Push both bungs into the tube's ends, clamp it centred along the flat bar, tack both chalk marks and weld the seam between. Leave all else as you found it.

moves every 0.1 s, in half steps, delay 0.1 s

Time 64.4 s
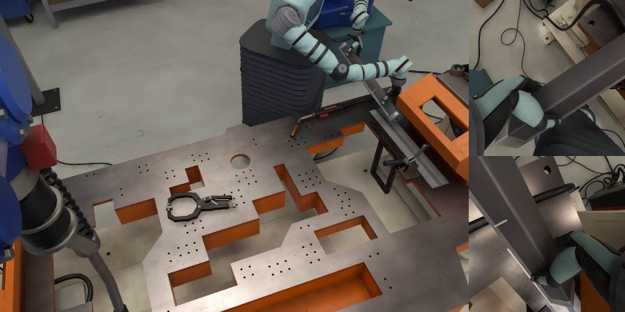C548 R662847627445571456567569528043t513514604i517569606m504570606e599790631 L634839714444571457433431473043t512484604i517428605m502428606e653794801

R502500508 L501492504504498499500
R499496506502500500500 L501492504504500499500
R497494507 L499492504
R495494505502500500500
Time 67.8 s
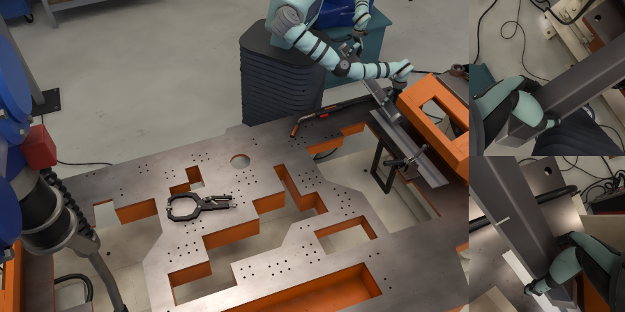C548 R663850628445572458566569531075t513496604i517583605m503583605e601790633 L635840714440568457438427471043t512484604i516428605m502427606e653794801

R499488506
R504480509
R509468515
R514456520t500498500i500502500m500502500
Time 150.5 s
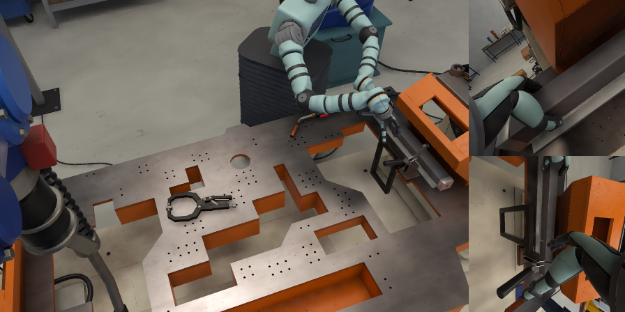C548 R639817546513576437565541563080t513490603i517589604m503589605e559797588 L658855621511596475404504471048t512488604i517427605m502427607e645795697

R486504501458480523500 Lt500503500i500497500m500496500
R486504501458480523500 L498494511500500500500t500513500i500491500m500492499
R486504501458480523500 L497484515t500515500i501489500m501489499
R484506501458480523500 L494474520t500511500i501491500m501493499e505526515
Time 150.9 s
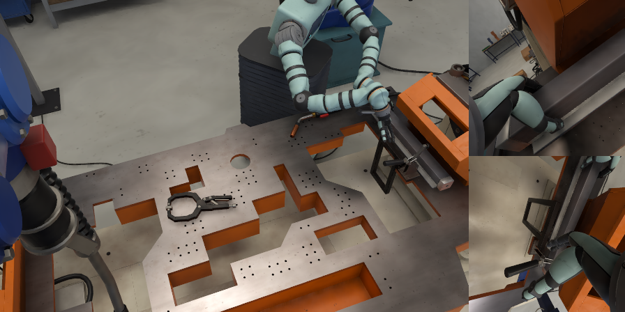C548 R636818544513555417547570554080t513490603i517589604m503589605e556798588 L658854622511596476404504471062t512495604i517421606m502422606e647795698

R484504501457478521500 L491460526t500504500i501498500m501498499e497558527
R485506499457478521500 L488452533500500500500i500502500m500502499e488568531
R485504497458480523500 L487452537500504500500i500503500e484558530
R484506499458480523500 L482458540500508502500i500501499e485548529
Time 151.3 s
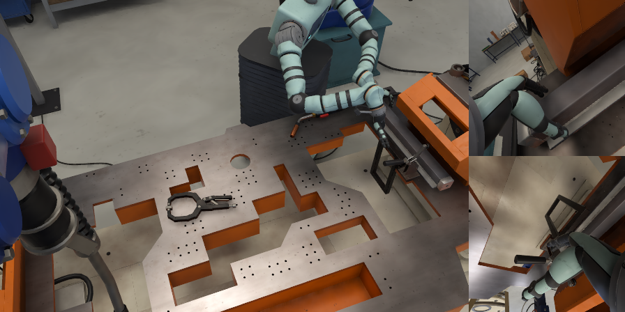C548 R634819543521528406526591533080t513490603i517589604m503589605e550800588 L656845627510596475404503472071t512503604i517419607m503418605e647809706

R484506499459480520500 L471470547501518504500i500499498
R483506497457480521500 L459482551500530508500
R483506497458478523500 L451490553500536510500
R483506497458480523500 L449494551500540512500e523518544
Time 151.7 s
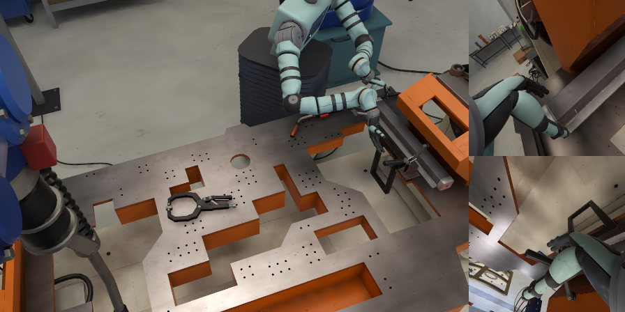C548 R631821542534502406507600504080t513490603i517589604m503589605e544800588 L649840636501596473401498489070t512502604i517420606m503419605e647819716

R483506495458480523500 L449494551500540512500e529510543
R482506493458480523500 L453496548502538512500e526506538
R483506495457478521500 L463498538502528510500e520502527
R483504495457478521500 L474496525502518508500
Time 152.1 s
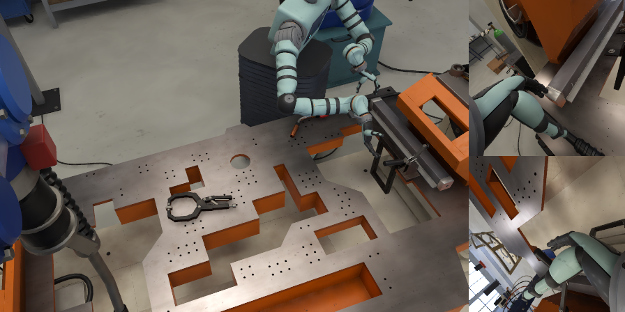C548 R628822540550479416492596472080t513490603i517589604m503589605e538798588 L638839646486596474402491517071t512502604i517419605m503419605e652821726

R482506493460480522500 L485496515501510504500
R485508495461482520500
R487516496467484517500
R489528498476488513500
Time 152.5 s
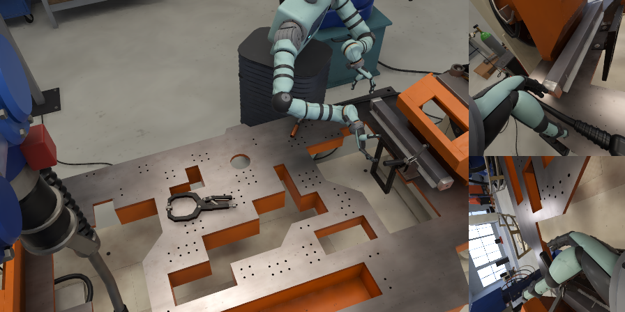C548 R625824539566465433484580443080t513490603i517589604m503589605e534796588 L636839648482595476404488524071t512502604i517419605m503419605e653822727

R494538499485492507500
R496542501
R496534503
R499522504
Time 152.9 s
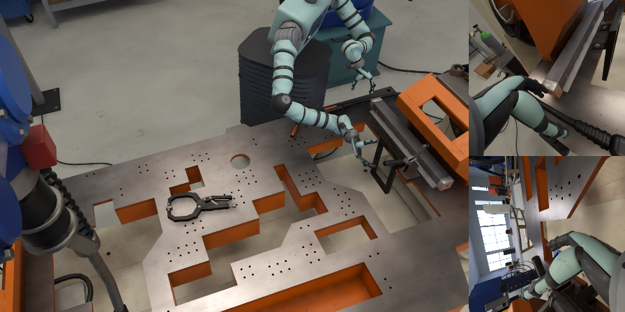C548 R624833538571462440484574435080t513490603i517589604m503589605e534801590 L636839648482595476404488523071t512502604i517419605m503419605e653822727

R498508502
hold
hold
hold
hold
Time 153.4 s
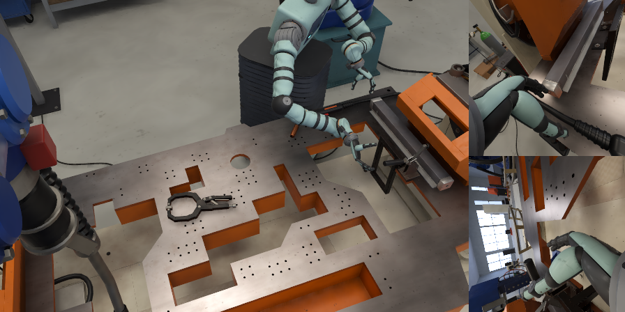C548 R624835538570462440484574435080t513490603i517589604m503589605e535802590 L636839648482595476404488523071t512502604i517419605m503419605e653822727

hold
R503496504 L499498504
hold
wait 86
L501502506
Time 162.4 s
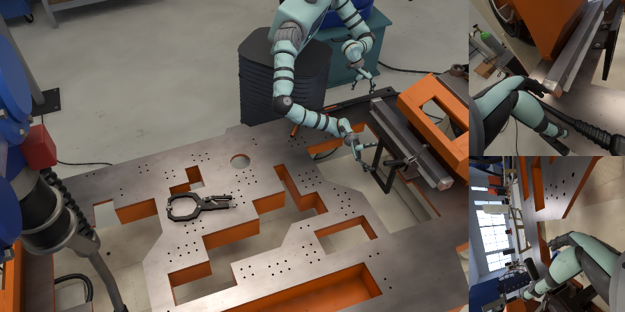C548 R625835538570462440484574435080t513490603i517589604m503589605e535802590 L636839648482595476404488523071t512502604i517419605m503419605e653822727

L506512509
L513522512
L517530513
L519532513
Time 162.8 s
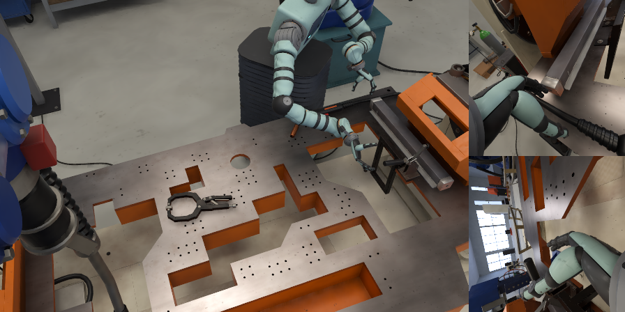C548 R625835538570462440484574435080t513490603i517589604m503589605e535802590 L638844650482595476403488523071t512502604i517419605m503419605e655822731

L516530509
L513520502
L509512494
L506506491
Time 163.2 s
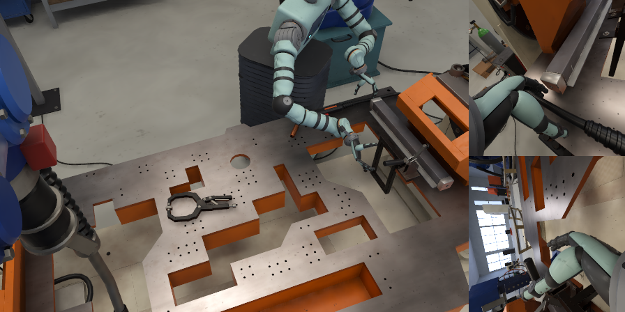C548 R625835538570462440484574435080t513490603i517589604m503589605e535802590 L641850650482595476403488523071t512502604i517419605m503419605e657822733

L502500491
L502496491
L501496494
L501498496
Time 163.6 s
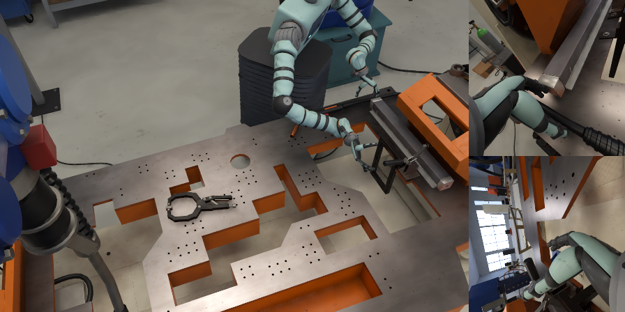C548 R625835538570462440484574435080t513490603i517589604m503589605e535802590 L642850648482595476403488523071t512502604i517419605m503419605e657821732

hold
hold
Li502499500
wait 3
L498496500
Li502498500
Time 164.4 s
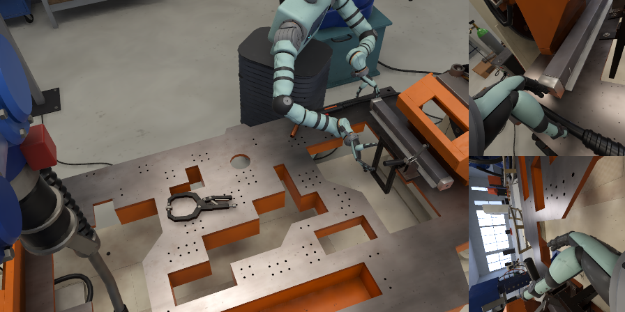C548 R625835538570462440484574435080t513490603i517589604m503589605e535802590 L642850647483595476403488523070t512502604i517420605m503419605e657821731

Li502498501
hold
hold
hold
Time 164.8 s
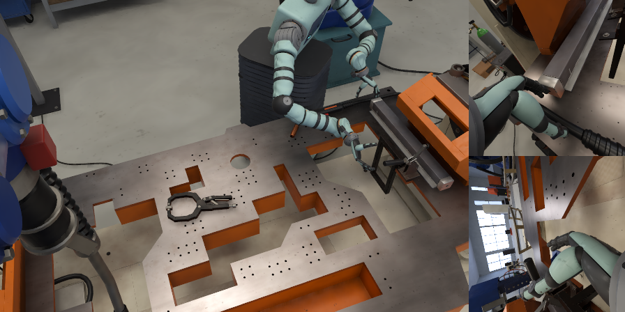C548 R625835538570462440484574435080t513490603i517589604m503589605e535802590 L642850647482595476403488523070t512502604i517420606m503419605e657821731

Li502497499
hold
hold
hold
Li503497499
hold
Li503496499
hold
Li502496499
hold
Li502496499
hold
Li502495499
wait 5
Li502495499
hold
hold
hold
Li502494499
hold
hold
hold
R511490494
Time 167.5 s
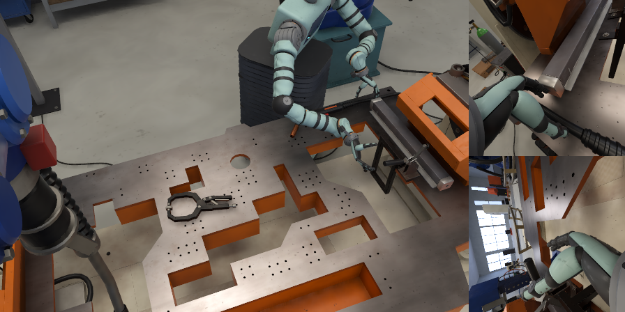C548 R625835538570462440484574435080t513490603i517589604m503589605e535802590 L642850647482595476403488523071t512502604i518419605m503419605e657821731

R525484483
R541478471
R552472463
R554468463
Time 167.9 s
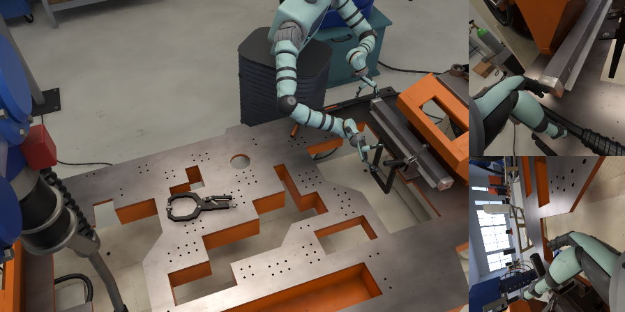C548 R633831532570462440484574435080t513490603i517589604m503589605e543802589 L642850647482595476403488523071t512502604i518419605m503419605e657821731

R552464465500500502500
R547462472501502506500
R541460482502504512500
R540456494502508522500
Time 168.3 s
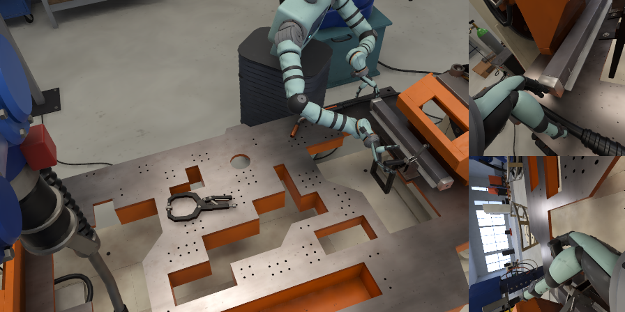C548 R644825525571466439480574435080t513490603i517591604m503589605e553799588 L642850647482595476403488523071t512502604i517419605m503419605e657821731

R540452504504512530500i501498501 Li503494499
R538456509504514532500
R538460509504514532500
R541464512505514534500
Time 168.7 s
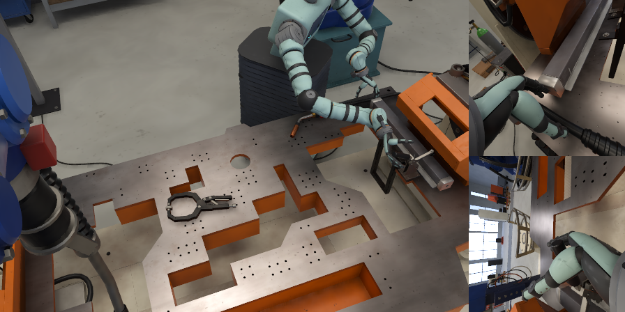C548 R652816526571484431457568440080t513490603i518589604m503589605e564794588 L642850647482595476403488523071t512502604i518419605m503419605e657821731

R543466512504516532500
R544470514502516530500
R542472516502514528500
R536476515502510520500
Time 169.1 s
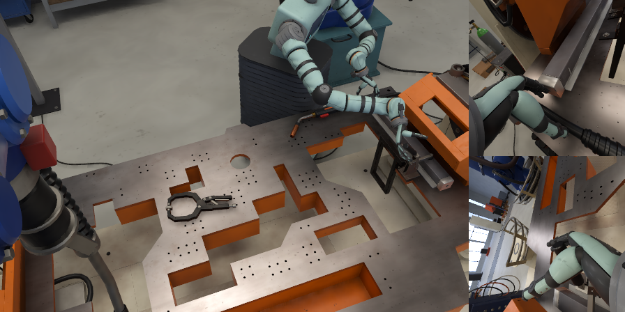C548 R662811528564501423437557447080t513489603i518589604m503589605e580791593 L642850647482595476403488523071t512502604i518419606m503419605e657821731

R529480513502506512500
R523484512
R523482514i500495502
R523482514498502500500i500492503
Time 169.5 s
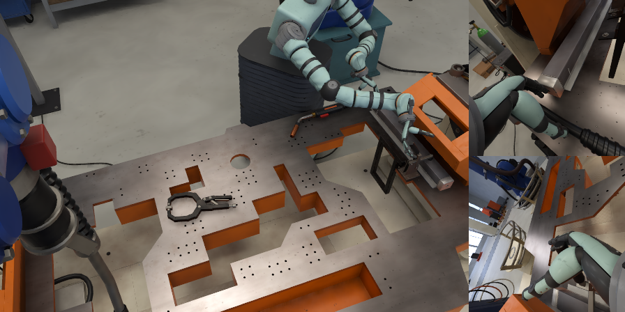C548 R665810528562505422432554450080t513489603i518596601m503589605e585790596 L642850647483596476403488523071t512502604i516418605m503419605e657821731

R523482514i500489504 Li505496499
R525482513i500487505
R525482513i500486506 Li505497499
R525480513i500485506
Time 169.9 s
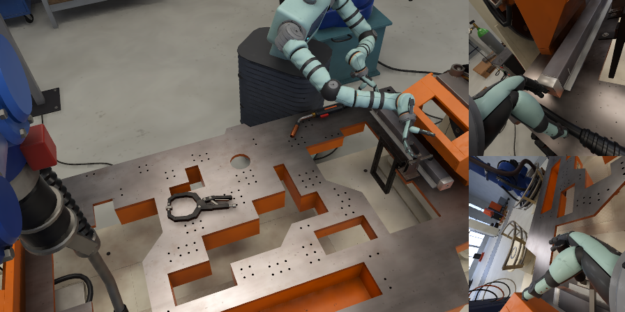C548 R665810528562504422433554449080t513489603i518598600m503589605e586790596 L642850647483596476403488523071t512502604i516418605m503419605e657821732

R502494508500500500500t500504501i500477508m500496500 L503498505500500500500i506497500 B500500500
Ri500473509 Li506497500
Rt500503501i500476506m500497500 Li505497500
L500498502498502500500
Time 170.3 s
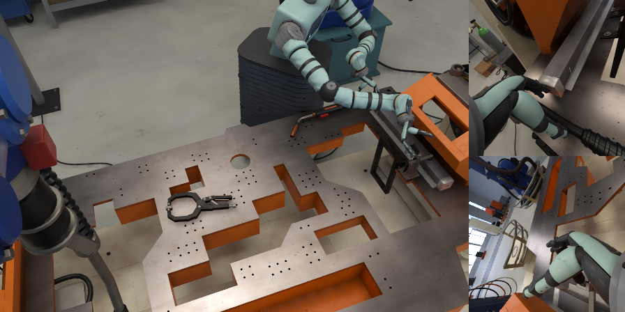C548 R664810528564503423434554448080t513493604i518585606m503586605e584790595 L642850647483596476403488522071t512502604i519419606m503419605e656821732

hold
L500496502i503497499
R509488516501504504500i500489502 L499496504
R504486522i500491502 L498492509
R494486532503506504500i499491502 L496488513498504500500
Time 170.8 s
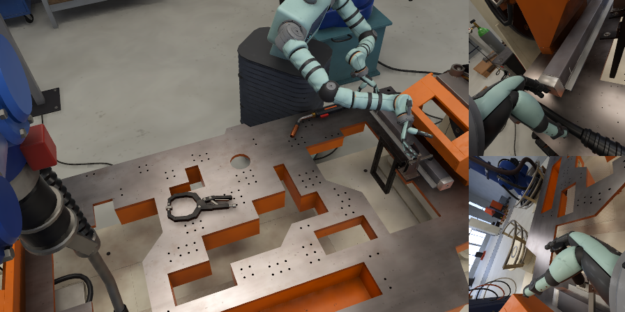C548 R664811528563503423434554448078t513493604i518581607m503586605e583790594 L642850647483596476403488522071t512502604i519418605m503419605e656822732

R483486546503508504500i499492501 L493484518
R473484556i499493501 L487476517i500499500
R464486556i500494501 L481468508498502498500i497501500
R463490550500504502500i500493502 L477462498i497503500
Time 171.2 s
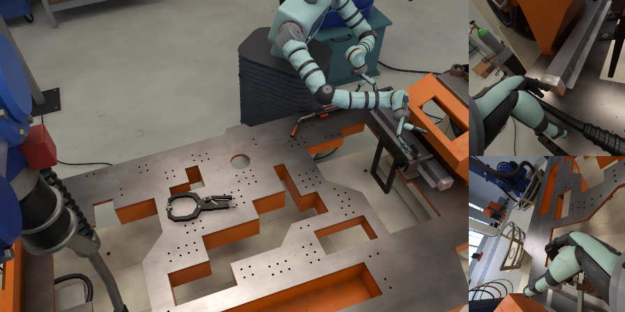C548 R659809537562505422432553450078t513493604i517583606m503586605e576794592 L640846650482595475404488524072t512502604i521416605m503419605e656822732

R467494541i500494501 L476460493
R475496529i501500500 L480468492e492492469
R482498520i500507498 L487478494
Ri500508498 L494486499
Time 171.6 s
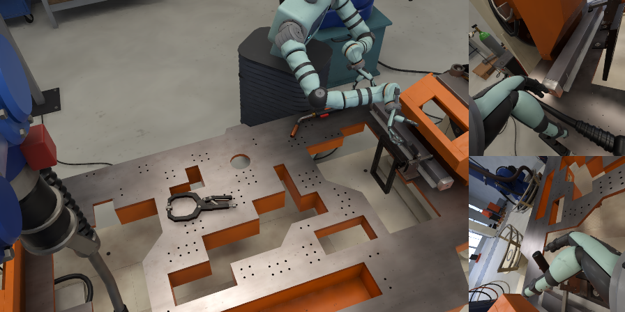C548 R653809544561506421431553451076t513493604i518578607m503586605e571797592 L636840648482595475404489524071t512502604i518419605m503419605e653822727

Ri500506498
L498496502
R497496505
Ri500501500
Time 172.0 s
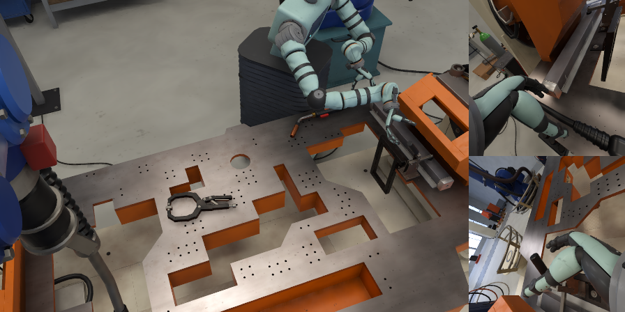C548 R652809545561506421431553451080t513493604i518585605m503586605e571798592 L635839647482595475404489524071t512502604i518419605m503419605e653822727

R498496502
R505496493
R513498483
R520500469500498500500
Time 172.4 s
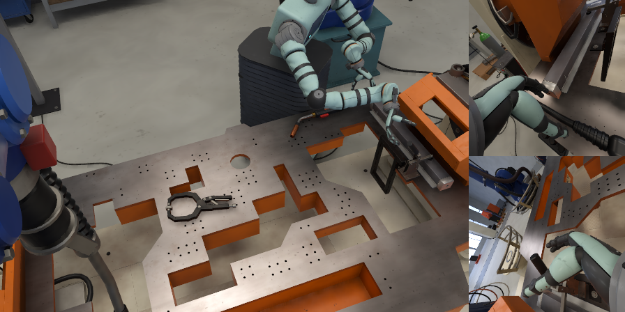C548 R653809543560506421431553451080t513493604i518586605m503586605e572797592 L635839647482595475404489524071t512502604i518419605m503419605e653822727

R528502458
R531502453500498498500
R529500453
R526496466
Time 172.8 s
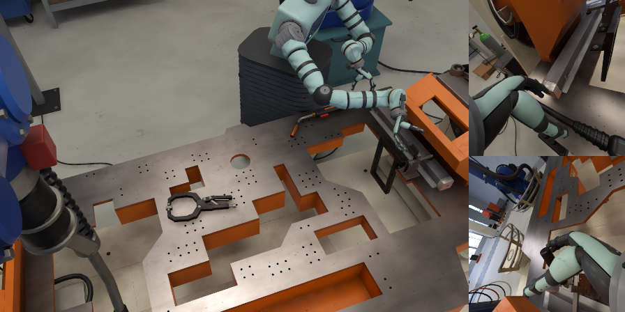C548 R660810533561505421431553450080t513493604i518586605m503586605e580792594 L635839647483595475404489524071t512502604i518419605m503419605e653822727

R523492481
R522490498
R520486506
R520486506500498500500i500495502
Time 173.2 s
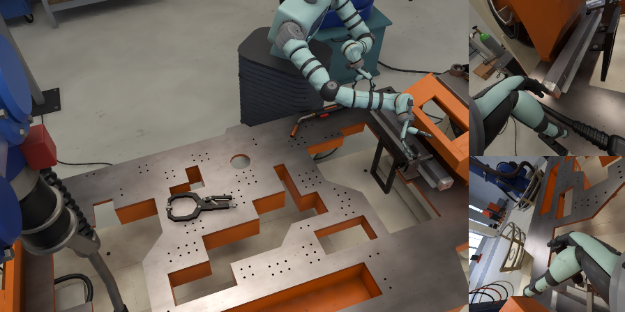C548 R664810529561505421431553451080t513493604i517591603m503586605e585790596 L635839647483595475404489525071t512502604i518419605m503419605e653822726

R520486506i501492503
R518486507i501490504
R518486507i501486505
R520486506i500484505
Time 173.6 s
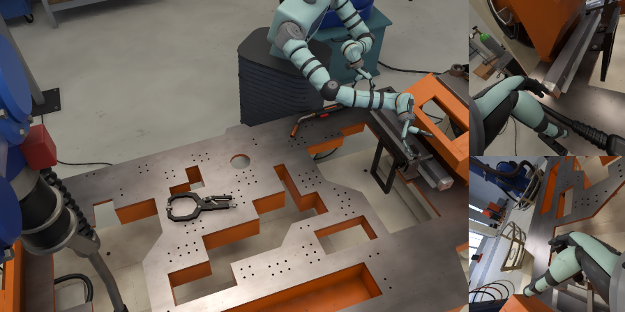C548 R664810529561505421432554450080t513493604i518595602m503586605e586790596 L635839647483595475404489525071t512502604i518419605m503419605e653822727

Ri500482506
R522484508i500482505
Ri500482505
R524484507i500481505
Ri500481505
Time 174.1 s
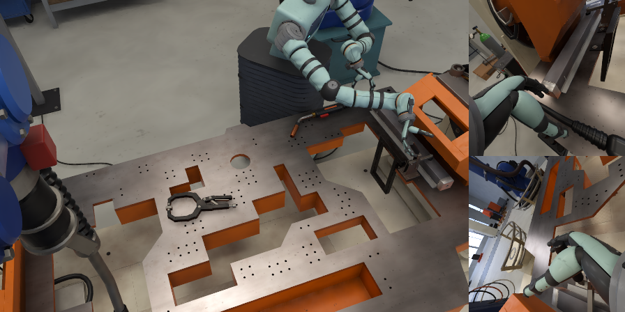C548 R665810529561504421432554450080t513493604i518591604m503586605e586790596 L635839647483595475404489525071t512502604i518419605m503419605e653822727

R526482509i500479505
hold
Ri499478505
Ri499478504
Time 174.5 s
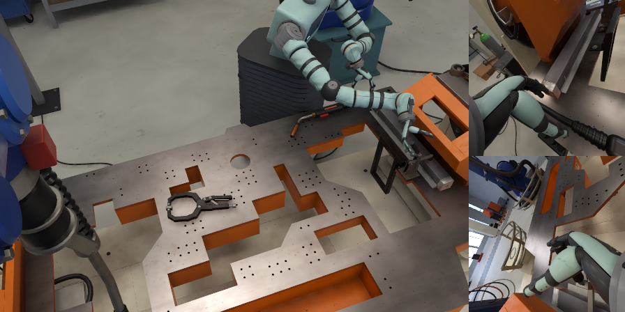C548 R665810529562504421432554450080t513493604i518589604m503586605e586790596 L635839647483595475404489525071t512502604i518419605m503419605e653822727

Ri499478504
Ri500479504
hold
Ri500495500
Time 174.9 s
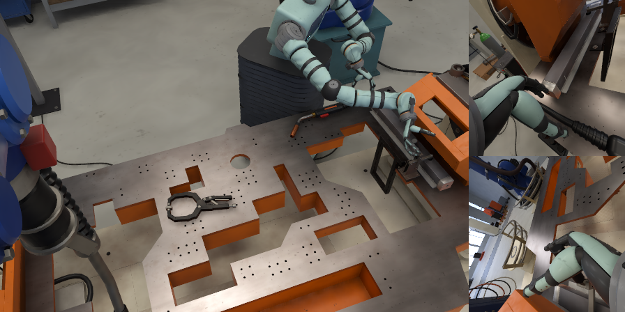C548 R667809529562504422433553449074t513493604i518574608m503586605e587789597 L636839648483595475404489524071t512502604i518419605m503419605e653822727

Ri499498500
R512488510i499500499
Ri500502499
R512488510i500503499
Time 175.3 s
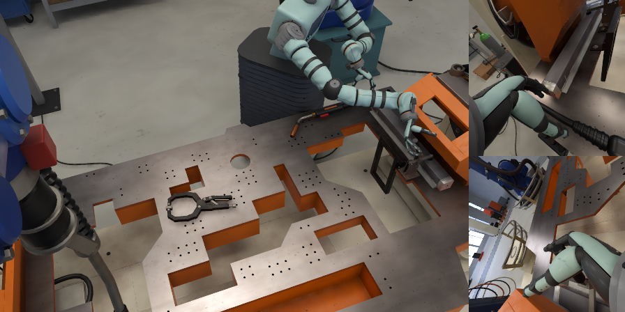C548 R667809529562505422432553449076t513493604i517577607m503586605e588789597 L635839647483595475404489524071t512502604i518419605m503419605e653822727

R512488510i500503498
R512488510i500502498
R512488510i500501498
R512490508i500500498
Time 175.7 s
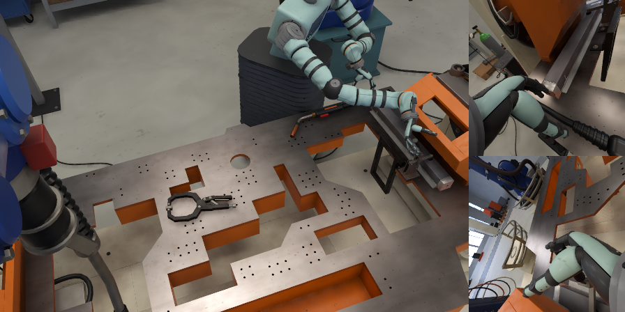C548 R668808530562504422432554449079t513493604i517584606m503586605e589789598 L635839647483595475404489524071t512502604i518419605m503419605e653822727

hold
Ri500499501
Ri500496502
Ri500496502
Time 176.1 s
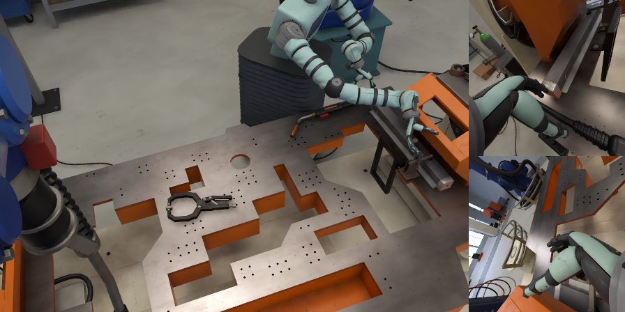C548 R669808530562505421432553450080t513493604i518588603m503586605e589789598 L635839647483595475404489524071t512502604i518419605m503419605e653822727

Ri500495503
R497496505i500495503
R489498506i500493503
R478500511
R465502519i500495501
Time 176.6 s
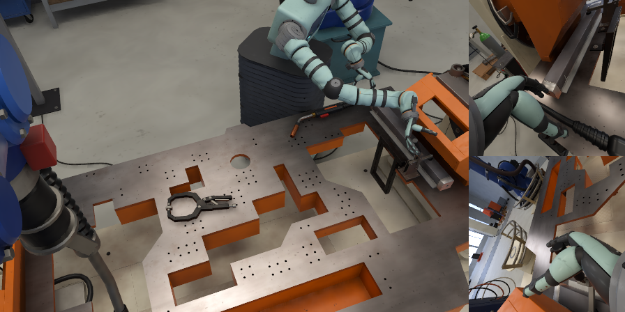C548 R667809530562505422432553450079t513493604i518585606m503586605e586790596 L636839647482595475404489524071t512502604i518419605m503419605e653822727

R453502530i500499500
R447500541i500503499
R448498547i500504499
R452498546
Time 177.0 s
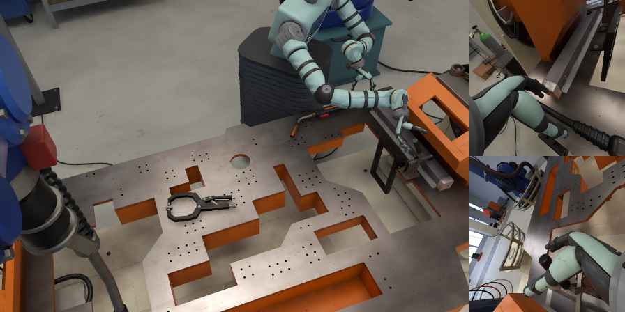C548 R657810537562505422432553450079t513493604i518584606m503586605e574795592 L635839647482595475404489524071t512502604i518419605m503419605e653822727

R463498538
R474496525
R487496515
hold
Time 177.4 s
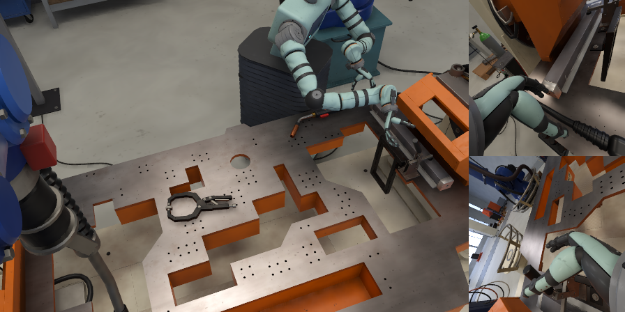C548 R650810543562505422432553450080t513493604i518585605m503586605e568798591 L635839647482595475404489524071t512502604i518419605m503419605e653822727

hold
hold
B500501497
B501503489
B501505477
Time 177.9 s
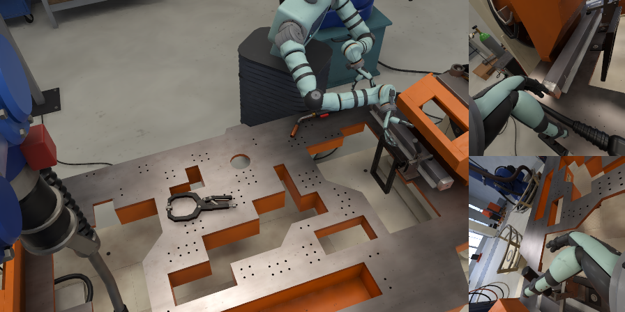C548 R649810543561505421431553451080t513493604i518585605m503586605e567798591 L635839647482595475404489525071t512502604i518419605m503419605e653822726

B502508466
B503511455
R499496504 B503513445
B504514437
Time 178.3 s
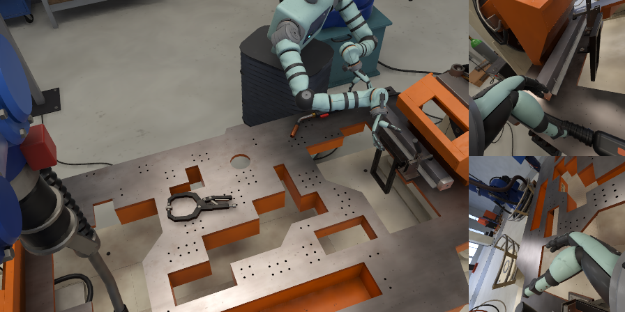C548 R630810536551505414426553459080t513493604i518585605m503586605e552798594 L629839641479595477408489536071t512502604i518419605m503419605e656822715

B504515431
B504517426
B505518424
B505518424
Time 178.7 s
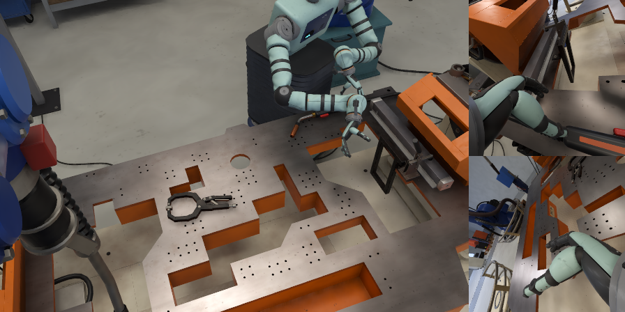C548 R593810528532505405419553476080t513493604i518585605m503586605e529798602 L614839631475595482417489555071t512502604i518419605m503419605e657822697

B505517426
B504516429
B504515435
B503513443
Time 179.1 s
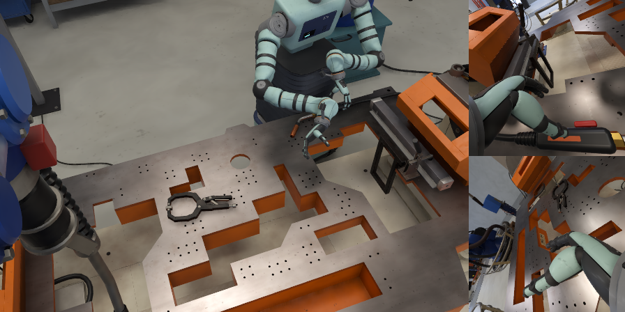C548 R555810529510505401416553494080t513493604i518585605m503586605e509798614 L598839625472595488432489572071t512502604i518419605m503419605e655822680

B503511451
B502509462
B501506473
B501503485
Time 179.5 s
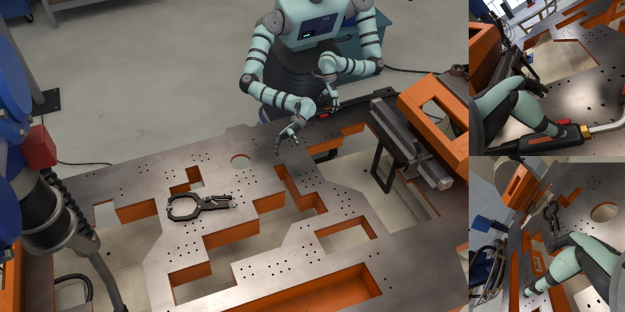C548 R532810534496505400416553506080t513493604i518585605m503586605e499798624 L588839623471595492442489581071t512502604i518419605m503419605e651822671

hold
hold
hold
hold
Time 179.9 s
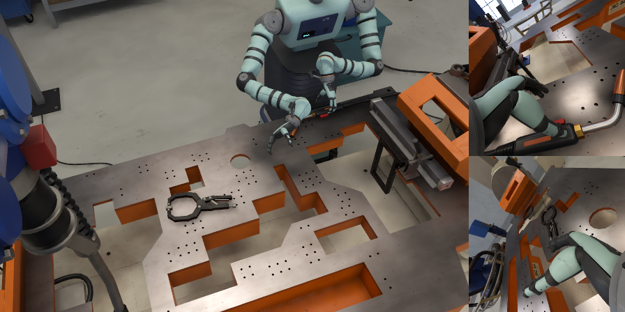C548 R529810534495505400416553507080t513493604i518585605m503586605e499798624 L586839622470595493444489582071t512502604i518419605m503419605e651822670

R511500512496504491500 L505496505t500497500i499504500m500503500
R521506524490510480500 L512496508500502502500t500492500i499510500m500508500
R536512540482520463500 L519496513501504504500t500488500i500508500m500513500
R551518553477526445500 L525494515501504506500t500490500i500507500
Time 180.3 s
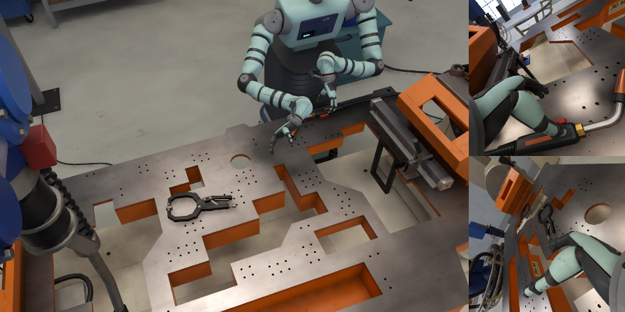C548 R532811538490501401423563509080t513493604i518585605m503586605e502804625 L588839623469595493445488582060t512497604i518426605m503424605e654822671

R562522563473532436500 L535494520502504508500t500495500i500505500m500505500
R565524569470536433500 L542494524502506510500t500499500i500502500m501500500
R567524570468536431500 L546496527502508510500t501492500i500506500m500503500
R567522570467536429500 L549496529502508510500t500499500i500501500m500501500
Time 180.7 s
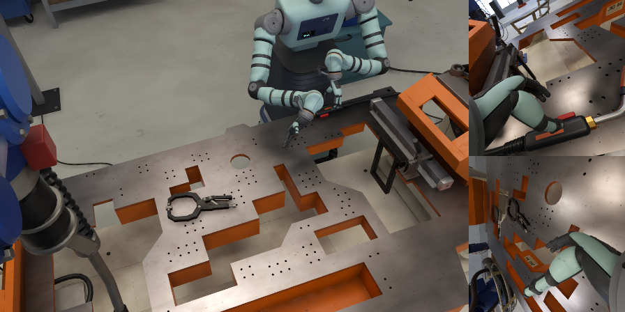C548 R544817552464493407465593506080t513493604i518585605m503586605e517819633 L596838628463593496449484585047t512490604i518431605m504431605e665823677

R567522568469536429500 L551498529502508510500t500493499i500505500m500503500e569494539
R567522568469536429500 L551500529502508512500t500502500i500499500m500499500
R565522569470536431500 L551504529502508512500
R562522567470536431500 L551506529502508510500m500499500
